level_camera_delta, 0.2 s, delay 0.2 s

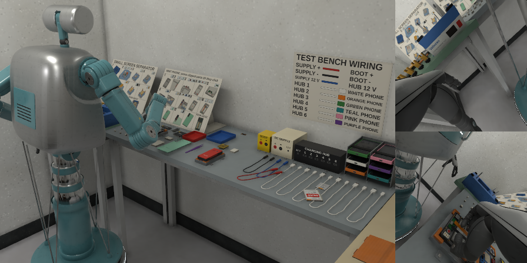R -282 726 1858, -1 100 3, -77 -3 63, 9, tips 17 30 106, 18 63 108, 6 44 74. L -794 823 1940, 0 100 0, -66 0 -75, 96, tips 15 12 123, 21 -106 124, 4 -106 125. Base. Camera 1543, 0 36 93, 100 1 0

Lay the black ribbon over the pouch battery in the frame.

R500496500500500500498t500501500i500499500m500500500 L500500500 B500500500
